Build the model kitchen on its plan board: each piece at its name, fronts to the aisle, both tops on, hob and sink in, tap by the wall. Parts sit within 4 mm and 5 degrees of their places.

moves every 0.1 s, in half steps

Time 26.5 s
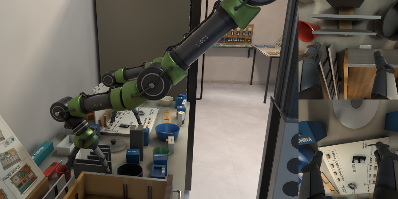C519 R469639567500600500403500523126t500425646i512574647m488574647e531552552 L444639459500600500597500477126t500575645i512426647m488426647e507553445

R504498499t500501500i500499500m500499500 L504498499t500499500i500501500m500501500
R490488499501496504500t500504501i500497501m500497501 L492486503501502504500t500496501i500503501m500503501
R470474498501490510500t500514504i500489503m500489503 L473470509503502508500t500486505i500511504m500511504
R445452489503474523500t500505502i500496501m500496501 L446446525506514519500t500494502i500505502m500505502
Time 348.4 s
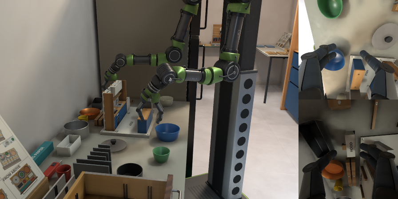C519 R436635674500600500599500485056t500463645i512536646m488536647e539570679 L501625539500600500401500516058t500538645i512463647m488463647e597574574

hold
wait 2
R502500500
hold
R502512500
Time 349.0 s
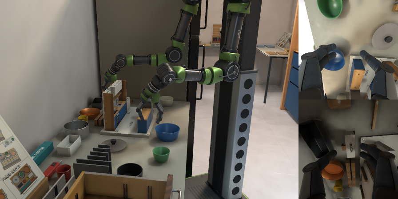C519 R436635674500600500599500485056t500463645i512536646m488536647e539570679 L501625539500600500401500516058t500538645i512463647m488463647e597574574

R502532498
R502550496
R502554496
R502542498
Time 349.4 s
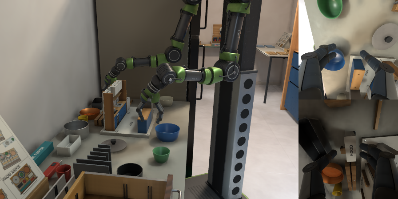C519 R436642674500600500599500485056t500463645i512536646m488536647e538570679 L501625539500600500401500516058t500538645i512463647m488463647e597574574

R502524500
R502510500
hold
Rt500505500i500495500m500495500
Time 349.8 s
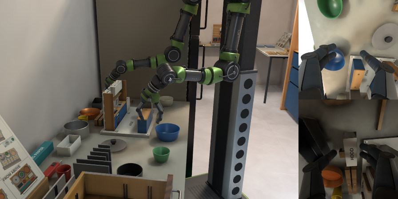C519 R436645674500600500599500485056t500463645i512536646m488536647e538570679 L501625539500600500401500516058t500538645i512463647m488463647e597574574

hold
Ri500495500m500495500
Rt500505500i500495500m500495500
Rt500505500i500495500m500495500
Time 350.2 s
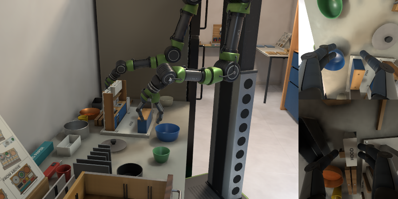C519 R436645674500600500599500485046t500468645i512530647m488531647e538570679 L501625539500600500401500516058t500538645i512463647m488463647e597574574

Ri500495500m500495500
Rt500504500i500495500m500495500
Rt500504500i500495500m500495500
Rt500499500i500501500m500498500
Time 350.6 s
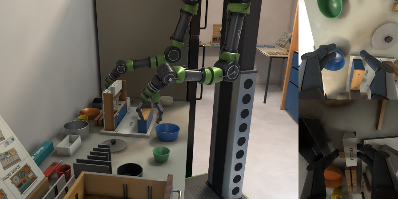C519 R436645674500600500599500485037t500472646i512526647m488526647e538570679 L501625539500600500401500516058t500538645i512463647m488463647e597574574

Rt500506499i500496499m500496499
Rt500513496i500491497m500491497
Rt500518494i500486496m500487496
R502492500
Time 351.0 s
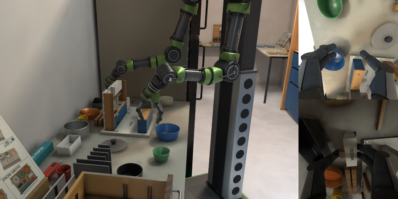C519 R436645674500600500599500485035t500474645i512525646m488525646e538570679 L501625539500600500401500516058t500538645i512463647m488463647e597574574

R502484500i500486496m500486496
R502474500t500516495
R502468500
R502470500
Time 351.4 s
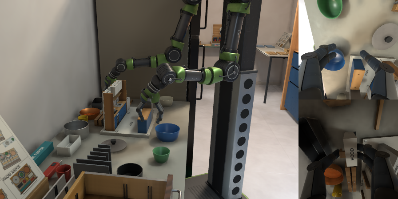C519 R436641674500600500599500485034t500474645i512525646m488525646e538570679 L501625539500600500401500516058t500538645i512463647m488463647e597574574

R502478500
R502486500
hold
R502496500
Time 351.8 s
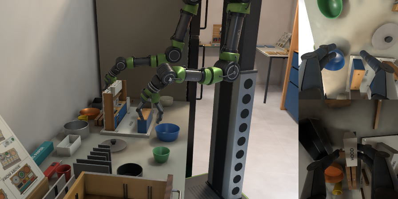C519 R436639674500600500599500485034t500474645i512525646m488525646e539570679 L501625539500600500401500516058t500538645i512463647m488463647e597574574

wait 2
R502472498
R499444492
R484416468502500500500
R470402440
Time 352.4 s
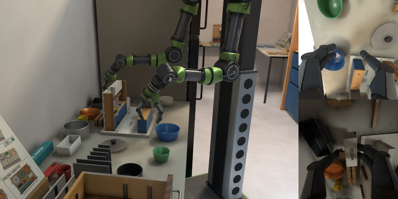C519 R436633672500600500599500485034t500474645i512525646m488525647e539570678 L501625539500600500401500516058t500538645i512463647m488463647e597574574

R455398411
R450400391502500498500
R451404379
R456406373502500498500
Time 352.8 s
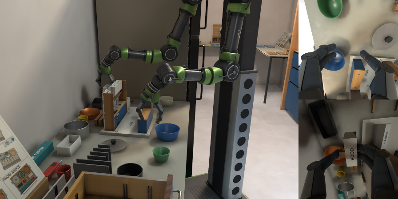C519 R428618657501600501599500485034t500474645i512525646m488525646e529566673 L501625539500600500401500516058t500538645i512463647m488463647e596574574

R464404370
R475402370502502500500
R489400369
R505400372502500498500
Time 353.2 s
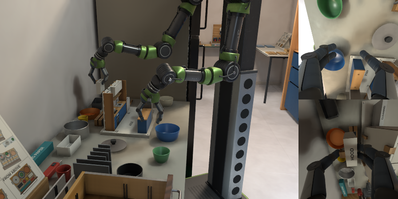C519 R423603637501600503599500484034t500474645i512525646m488525646e520560663 L501625539500600500401500516058t500538645i512463647m488463647e597574574

R524400374502500498500
R544400379502500498500
R565404385502500498500
R583406392
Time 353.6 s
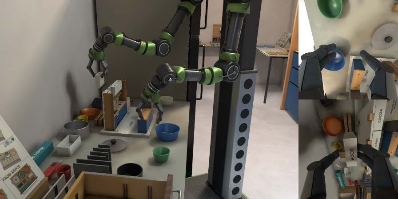C519 R428588617502600504599499484034t500474645i512525646m488525646e517556653 L501625538500600500401500516058t500538645i512463647m488463647e597574574

R592410395502500498500
R594422401
R579468420
R560520441
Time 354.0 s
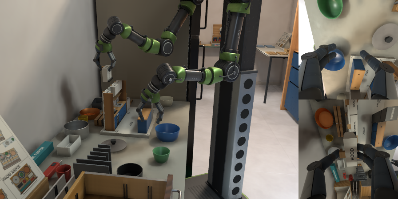C519 R442576601502600505599499484034t500474645i512525646m488525646e521554645 L501625538500600500401500516058t500538645i512463647m488463647e597574574

R537550466
R518554486500500498500
R506538497
R504522502
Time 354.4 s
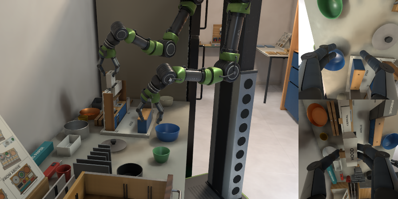C519 R446583597503600506599498484034t500474645i512525646m488525646e524556644 L501625538500600500401500516058t500538645i512463647m488463647e597574574

R502510502
hold
hold
hold
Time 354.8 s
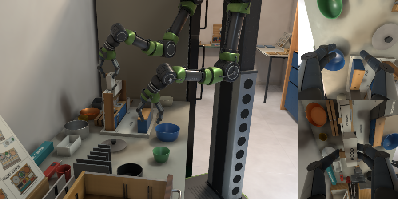C519 R446585597503600506599498484034t500474645i512525646m488525646e524556645 L501625538500600500401500516058t500538645i512463647m488463647e597574574

hold
R502502502
R502506502
R502510502
R502510502
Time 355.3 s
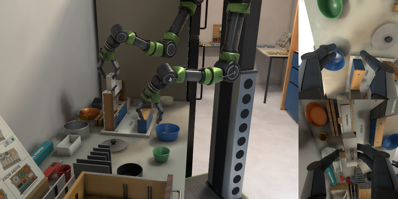C519 R446586597503600506599498484034t500474645i512525646m488525646e524556645 L501625538500600500401500516058t500538645i512463647m488463647e597574574

R502508500
R502504498500500502500
hold
R502500498498500502500
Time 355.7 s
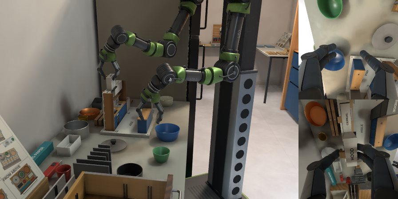C519 R446587596502600506599499484034t500474645i512525646m488525646e525557645 L501625538500600500401500516058t500538645i512463647m488463647e597574574

R502500502494500501500
R501502506492500501500
R501506508492500501500
R503512508492500501500
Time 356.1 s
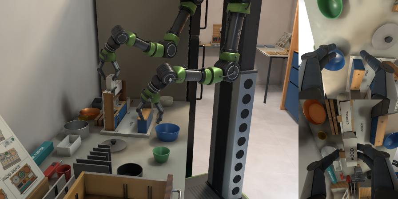C519 R446588597502600502599499484034t500474645i512525646m488525646e525557646 L501625538500600500401500516058t500538645i512463647m488463647e597574574

R503522508
R501532506
R499538504
R498542504
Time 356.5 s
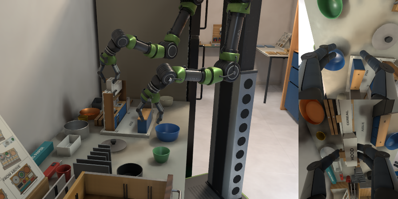C519 R446593597502600500599498484034t500474645i512525646m488525646e527559648 L501625538500600500401500516058t500538645i512463647m488463647e597574574

R498542504
R499542504
R498532504
R498522504
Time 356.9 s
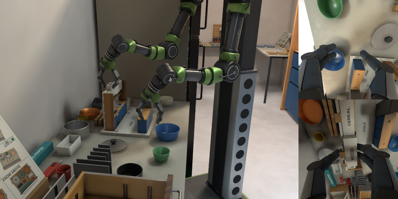C519 R445599597502600500599498484034t500474645i512525646m488525646e527560649 L501625538500600500401500516058t500538645i512463647m488463647e597574574

R496512503
R498510502
R500510502
R502510500
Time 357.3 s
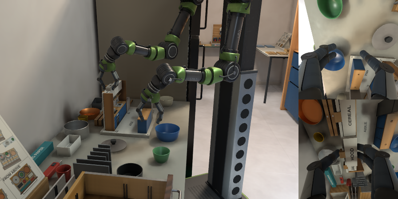C519 R444601598502600500599498484034t500474645i512525646m488525646e527560649 L501625538500600500401500516058t500538645i512463647m488463647e597574574

R504510502
R504508501t500515496i500485496m500485496
R504508502
R504506502
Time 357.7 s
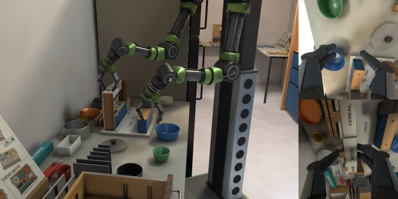C519 R445603598502600500599498484034t500473645i512525646m488525646e528560649 L501625538500600500401500516058t500538645i512463647m488463647e597574574

R504508502
R502510502
R502512500
R502512502
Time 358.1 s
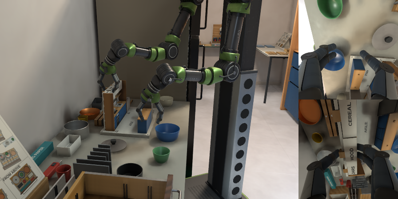C519 R445605597502600500599498484034t500473645i512525646m488525646e528560650 L501625538500600500401500516058t500538645i512463647m488463647e597574574

R502508502
R502504502
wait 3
Rt500508498i500493498m500493498
Rt500499500i500499500m500499500
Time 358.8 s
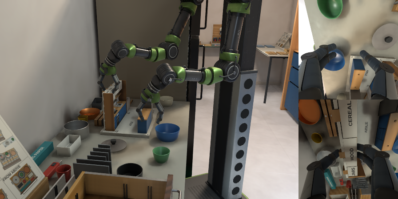C519 R445606597501600500599499484035t500473645i512525646m488525647e528560650 L501625538500600500401500516058t500538645i512463647m488463647e597574574

Rt500498500i500501500m500501500
Rt500498500i500503500m500503500
Rt500498500i500504500m500504500
Rt500498500
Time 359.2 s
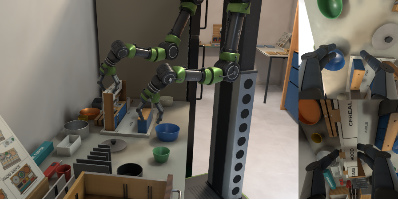C519 R445606598502600500599498484042t500470645i512529646m488529647e528560650 L501625538500600500401500516058t500538645i512463647m488463647e597574574

Rt500499500m500503500
hold
R502486502t500497500i500504500m500504500
R502462502m500503500
R502432502i500503500
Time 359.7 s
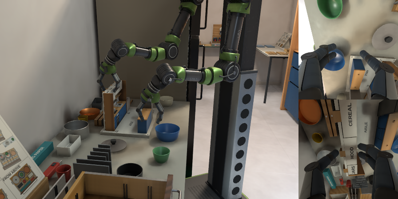C519 R445603598501600500599499484048t500467645i512532646m488532647e528560650 L501625538500600500401500516058t500538645i512463647m488463647e597574574

R504404502
R521388509t500492501i500508500m500508500
R550382519t500483501i500516500m500516500
R569396525t500481500i500519500m500519500
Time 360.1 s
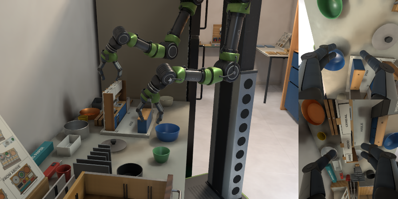C519 R448586599501600500599499484069t500456646i512542647m488542647e527560649 L501625538500600500401500516058t500538645i512463647m488463647e597574574

R569416527
R554442521
Rt500497500
hold
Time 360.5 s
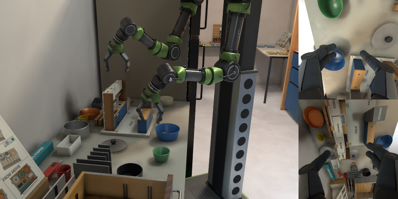C519 R456577602501600500599499484089t500446645i512552647m488552647e531562650 L501625539500600500401500516058t500538645i512463647m488463647e597574574

hold
hold
hold
hold
hold
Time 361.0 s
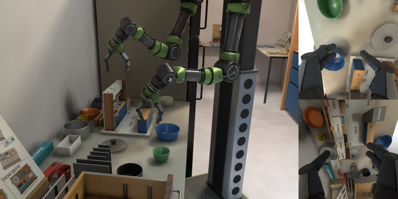C519 R456577602501600500599498484090t500446645i512552647m488552647e531561650 L501625538500600500401500516058t500538645i512463647m488463647e597574574

hold
R502498502
hold
hold
